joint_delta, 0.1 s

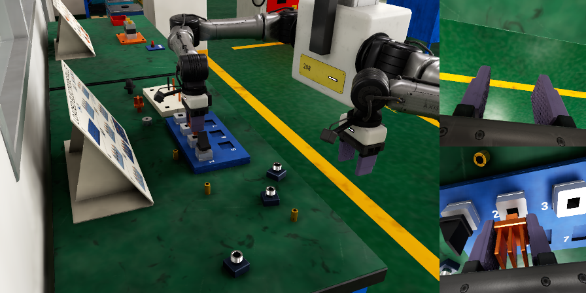R joints 90 24 -93 99 90 -87 83, 509 -49 93, 0 0 -100, -14 -99 0, 34. L joints 104 89 -96 136 96 -95 39, 322 391 149, 0 0 -100, -14 -99 0, 52. Torso joints 265. Base. Camera 951 906 630, -42 -76 -51, -88 48 0

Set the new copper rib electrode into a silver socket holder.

R500500500500500500499466 B500500500
